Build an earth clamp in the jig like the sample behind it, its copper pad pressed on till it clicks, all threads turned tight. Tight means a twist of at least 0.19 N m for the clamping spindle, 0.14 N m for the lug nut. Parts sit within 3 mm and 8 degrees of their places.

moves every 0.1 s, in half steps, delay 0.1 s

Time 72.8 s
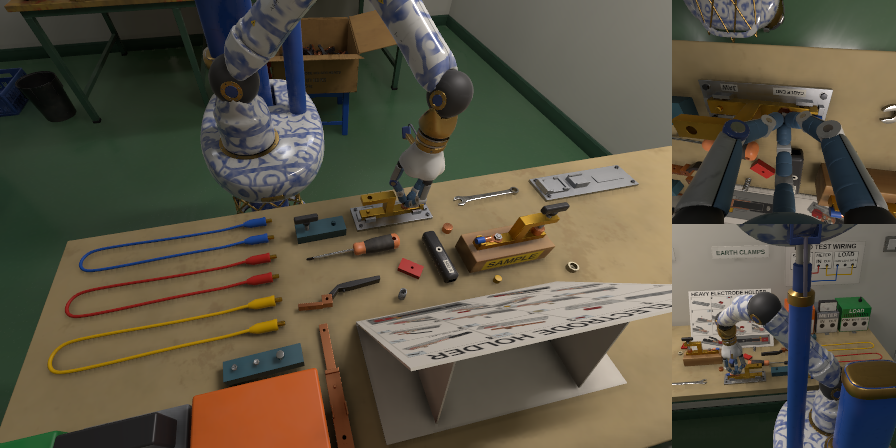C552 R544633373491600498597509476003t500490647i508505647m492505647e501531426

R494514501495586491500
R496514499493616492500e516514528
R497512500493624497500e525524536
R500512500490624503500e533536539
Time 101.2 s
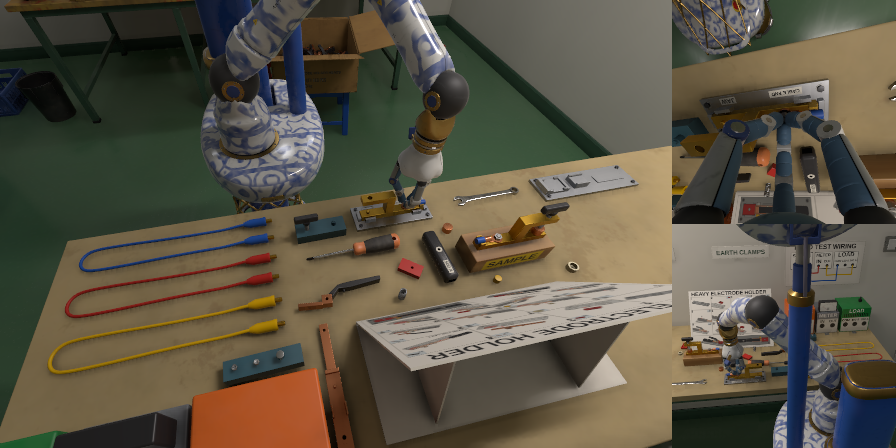C552 R543634373492600499592507461003t500490647i508505647m492505647e502532429

R497518500496566492500e512512517
R496516499493614492500e519518528
R497514500493624497500e525526533
R500514500489624504500i501500500e534540537
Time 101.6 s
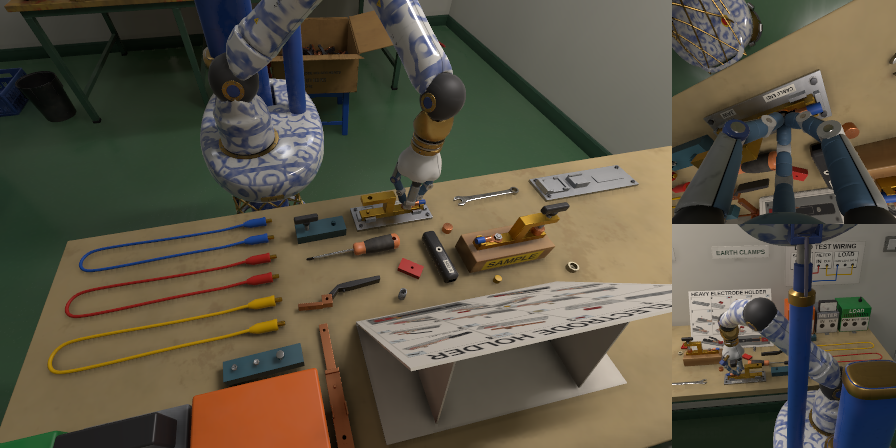C552 R543634373495600499567503426002t500491646i508505646m492505647e503533430

R500512500489610507500e534544535
R500500500498526503500i501500501e507510511
R497488500507438495500
R497488500509390495500
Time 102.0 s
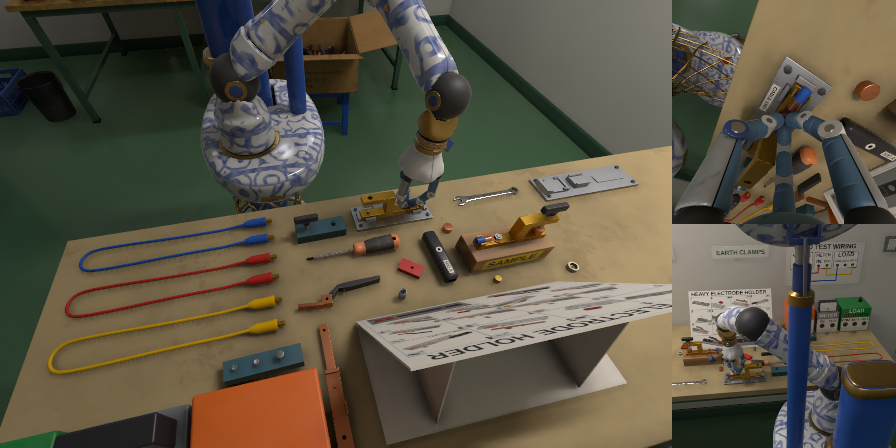C552 R543634373492600498531501405003t500491647i509505647m492505647e507538436

R497494500508380499500e474472469
R503508500509380507500
R503516500507394511500
R500518500500476503500e509506495
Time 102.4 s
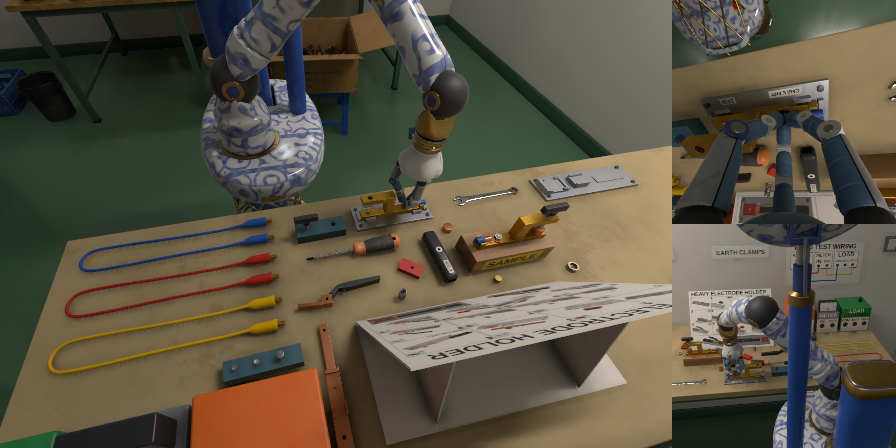C552 R543634373492600499592507461003t500490647i509505647m492505647e502532429

R497516500496566492500m500501500e512510517
R497516500493614492500i499500500e519518528
R497514500493624497500e523528532
R500514500490626503500e533540539
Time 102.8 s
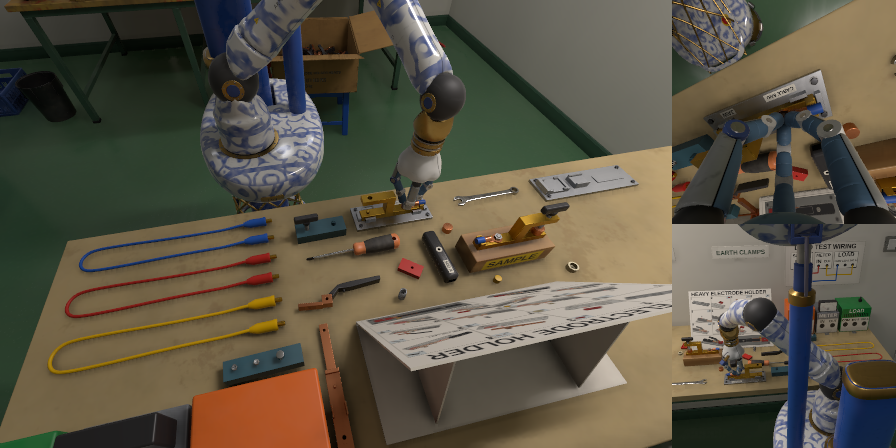C552 R543635373495600499567503426003t500491646i509504646m492505646e503533430

R502512501489610507500
R500500500498526503500
R498488499507436495500
R496488499509390495500e467460471
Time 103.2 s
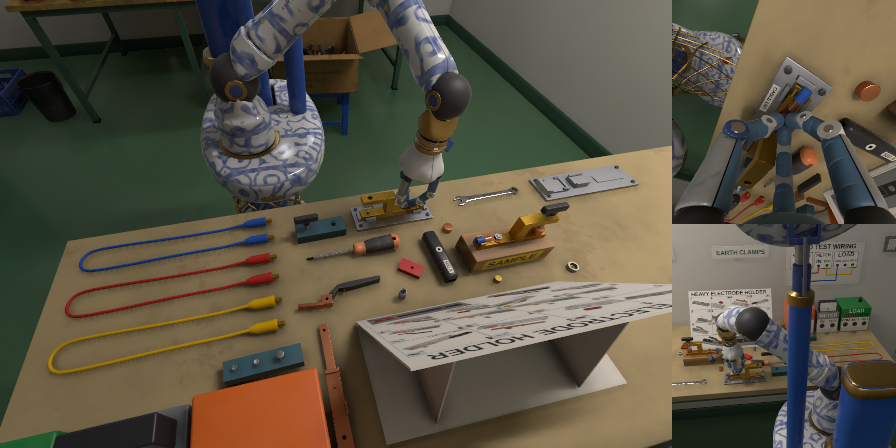C552 R543634373492600499531501405003t500491647i508505647m491505647e507538435

R499494502508380499500e476472473
R502508501509378507500
R503516500507394511500
R500518500502478501500e507508495
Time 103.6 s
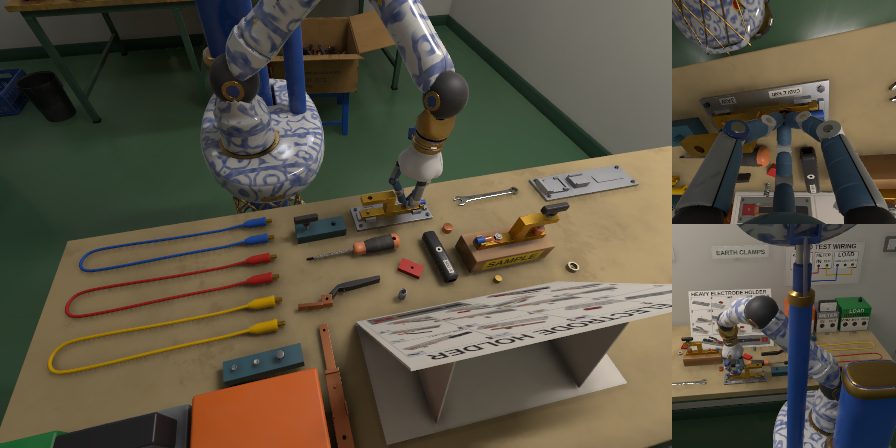C552 R543634373492600499592507461003t500490647i508505647m492505647e502532429

R496518499496566492500i501500501e512512517
R496516499493614492500i502501501
R497514500491624498500i502501502
R498514499489624504500i502501502e534542537
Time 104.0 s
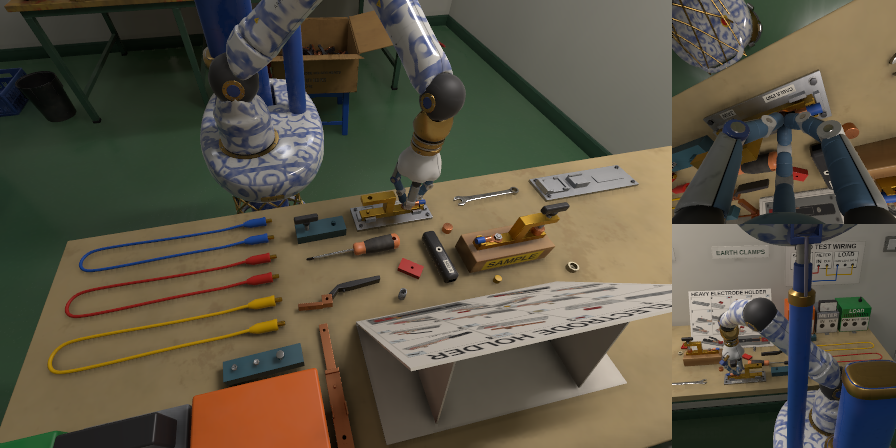C552 R543635373495600499567502426002t500491646i507505645m492506647e503533430

R500512500489610507500i502500502e535546536
R500500500498528503500i503501502m500499500e508510512
R497490500507438495500m500498500
R496488499509390495500m500499500e467460468
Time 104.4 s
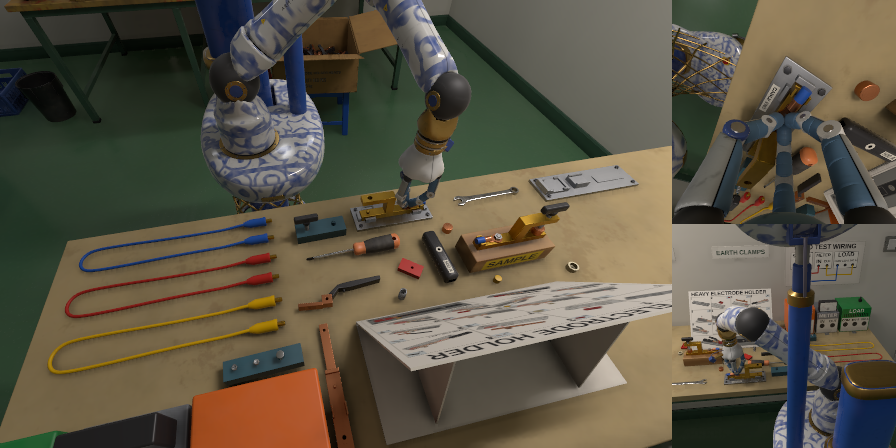C552 R543634373492600498530501405003t500491647i508505647m492505647e507538436

R497492500510378500500i500499500e474472469
R503508500509378507500e491490470
R503518500507396511500i499500499e503502477
R500518500500476503500
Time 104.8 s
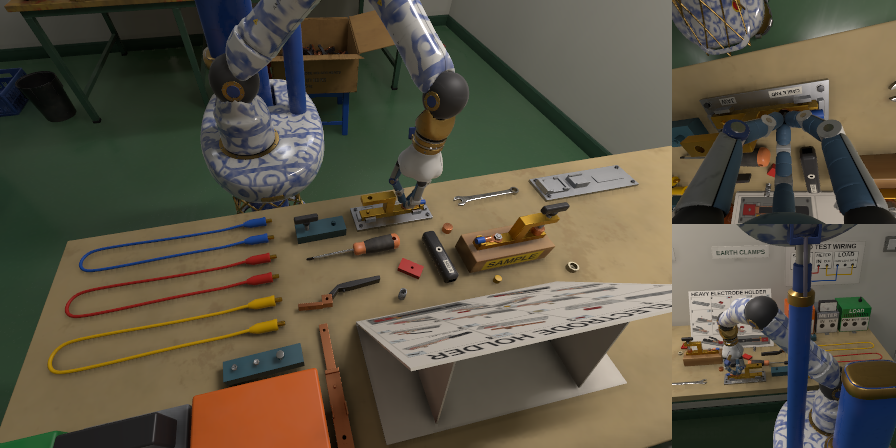C552 R543634373492600499592507461003t500490647i509504647m491504647e502532429

R497516500496566492500m500501500
R497516500493614492500i499501501e516518525
R497514500494616495500e523526532
R500514500496576499500m501501501e518520522
